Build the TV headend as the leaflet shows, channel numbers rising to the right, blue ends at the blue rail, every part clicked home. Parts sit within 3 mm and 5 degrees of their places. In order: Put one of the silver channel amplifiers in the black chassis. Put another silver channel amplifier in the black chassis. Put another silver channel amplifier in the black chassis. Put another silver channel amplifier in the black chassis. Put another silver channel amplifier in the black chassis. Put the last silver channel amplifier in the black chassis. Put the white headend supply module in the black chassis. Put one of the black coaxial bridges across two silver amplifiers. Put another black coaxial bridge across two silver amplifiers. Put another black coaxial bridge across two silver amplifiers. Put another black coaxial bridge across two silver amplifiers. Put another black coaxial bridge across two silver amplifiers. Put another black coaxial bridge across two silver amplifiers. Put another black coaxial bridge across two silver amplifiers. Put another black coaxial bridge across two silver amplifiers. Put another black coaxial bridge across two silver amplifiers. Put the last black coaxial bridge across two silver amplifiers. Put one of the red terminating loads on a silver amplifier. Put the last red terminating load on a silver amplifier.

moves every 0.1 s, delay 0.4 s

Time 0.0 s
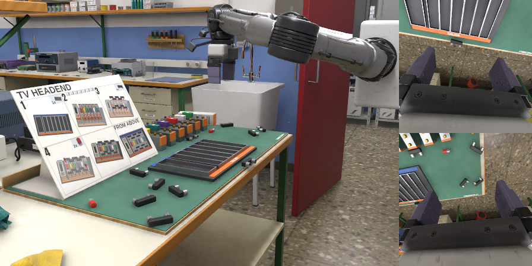C514 R525529664500600500547500588094e601496691 L519538564500600500547500588094e557505492

hold
B500503502
B500510506
B500520513
B500531520
B501540526
B502549531
B504555535
B505561538
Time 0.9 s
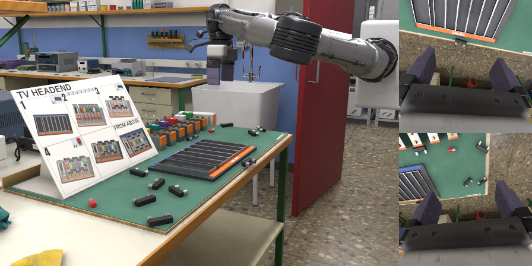C514 R521529656500600500544500590094e597496686 L518539555500600500544500590094e557505487

B507565541
B510566543
B512567544
B514566543
B515562541
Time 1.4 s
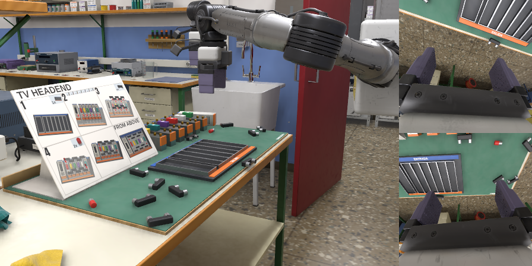C514 R503529617500600500534500594094e574496654 L511538517500600500534500594094e558505451

B516557538
B516551534
B515544530
B513536525
B511528519
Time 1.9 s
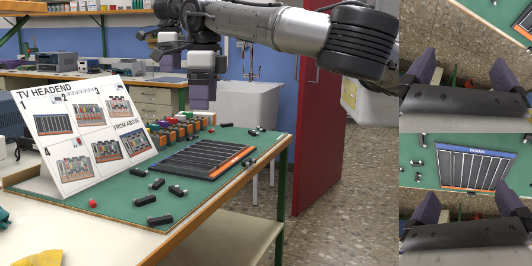C514 R478529555500600500517500599094e545496608 L503538458500600500517500599094e561505406

B508518513
B504509507
hold
hold
hold
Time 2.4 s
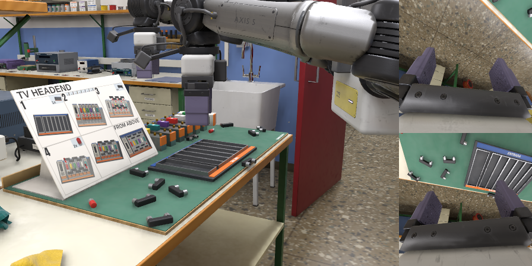C514 R467529521500600500507500600094e527496577 L501538427500600500508500600094e564505378

hold
hold
hold
hold
hold
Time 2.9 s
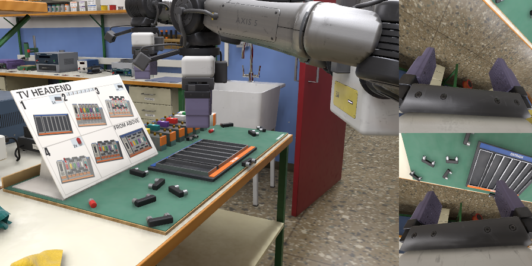C514 R466529519500600500507500600094e525496574 L501538425500600500507500600094e565505375

R500497500e500497500 L500497500e500497500
R500490500e500490500 L500490500e500490500
R500482500e500482500 L500482500e500482500
R500476500e500477499 L499476500e500478500
R500474500e501477498 L500474500e499478501
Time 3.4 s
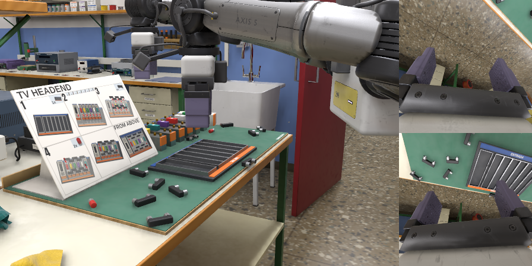C514 R466529519500600500507500600094e525496574 L501538425500600500507500600094e565505375

R500479500e500481499 L500479500e500481500
R500481500e500481500 L500481500e500481500
R500481500e500480500 L500481500e500480500
R500481500e500481500 L500482500e500481500
R500487500e499485502 L500487500e500484499
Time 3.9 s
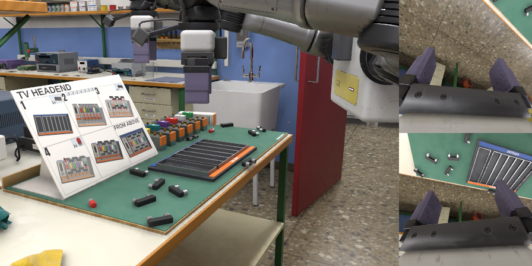C514 R466518519500600500507500600094e525487574 L501527425500600500507500600094e565496375

Re499491502 Le500490499
hold
hold
hold
hold
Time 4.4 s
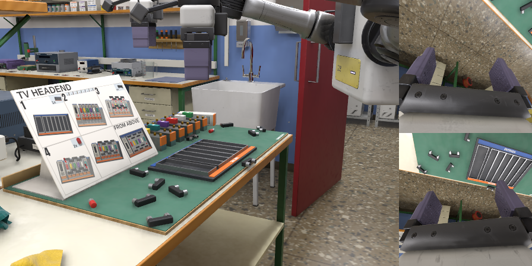C514 R466509519500600500507500600094e525477574 L501518425500600500507500600094e565486375

hold
R500500499499500500500
R500500498497501500500
R500500497495502500500
R501500495492503499500e500500507
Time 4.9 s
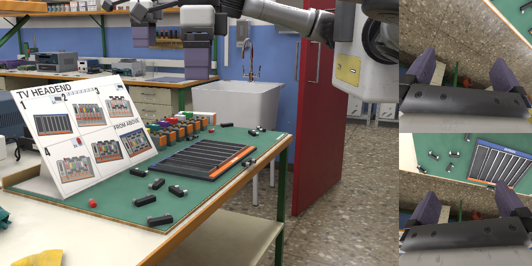C514 R466510519500600500507500600094e525477574 L501519425500600500507500600094e565485375

R502500492489504499500e500500510
R501500491487505499500e501501513
R502498490484506498500e501502516
R503496488481508497500e501502518
R503493487479510496500e502503521
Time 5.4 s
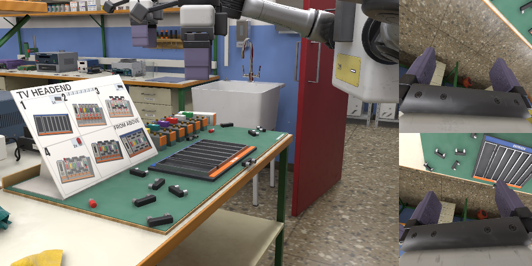C514 R466510518501600493509507599094e525477576 L501519425500600500507500600094e565485375

R504490487477511494500e502504522
R504485488474513492500e503504525
R503481490473515490500e505505527
R503475492471517488500e505505528
R502471496470518486500e507507531
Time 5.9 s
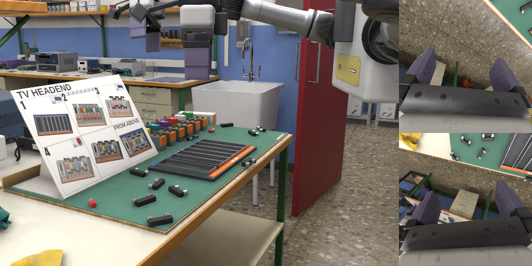C514 R468508511502591458526540588094e525478585 L501519425500600500507500600094e565485375

R500467501469520483500e508508532
R497465507468521480500e510506532
R494464514467522477500e511507532
R491463521467523475500e513508533
R488466529466523472500e515509534
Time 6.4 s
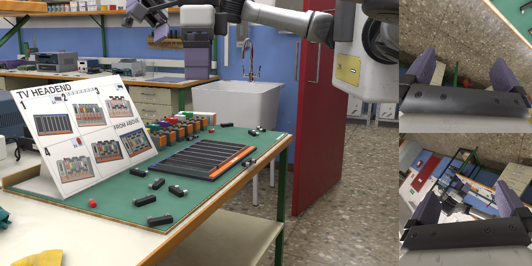C514 R469497507500562421556565551094e527481599 L501519425500600500507500600094e565485375

R485471537466524469500e516509533
R483477545467524467500e518510533
R484484551467524465500e520510533
R485495555468524464500
R487506558469524463500
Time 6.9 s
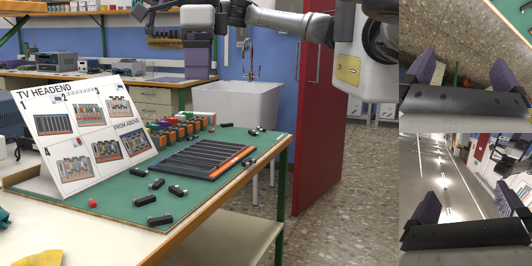C514 R465476517474506404591535478094e534484617 L501519425500600500507500600094e565485375

R491516560470524463500e524510529
R496526560472524462500e526509528
R503536559473524461500e526510526
R512543555475524462500
R520547553477524462500
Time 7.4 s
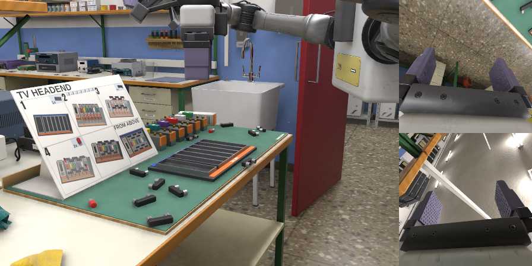C514 R457472543434488426571459444094e545489635 L501519425500600500507500600094e565485375

R526550551480524462500
R533550548482525462500
R539549543485525463500
R546546537487523465500
R551542532489522467500
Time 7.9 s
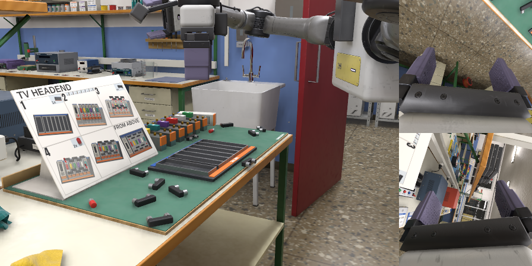C514 R462494577409524466488407466094e559494649 L501519425500600500507500600094e565485375

R554538528491520468500
R555533523493519470500
R555527519495517472500
R553522516497515474500
R550517513498512476500
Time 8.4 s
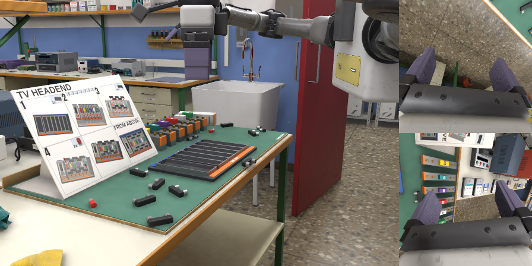C514 R483517596429569488430429504094e574495658 L501519425500600500507500600094e565485375

R546513510499510479500
R540509509500509481500
R534506507500508484500
R528504505500506487500
R522503504500504490500
